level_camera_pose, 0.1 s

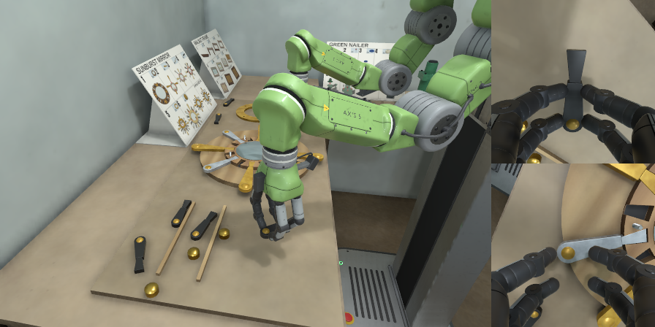R 163 417 931, 0 100 -1, -92 0 -40, 31, tips 18 -23 146, 18 23 146, -18 23 147, -18 -23 146. L 58 416 445, 0 100 -1, 50 -1 -86, 11, tips 18 14 145, 18 -13 145, -18 -17 146, -18 17 146. Base. Camera 1304, 0 52 85, 100 0 0
R541604483500600499408500460031t500500500i500500500m500500500r500500500 L515604361500600499550499414011t500500500i500500500m500500500r500500500 B500500500

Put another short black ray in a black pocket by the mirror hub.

R543605499500600500401500485031i500501500r500501500 L514604378500600500575500433000t500487494i500519491m500526488r500475488
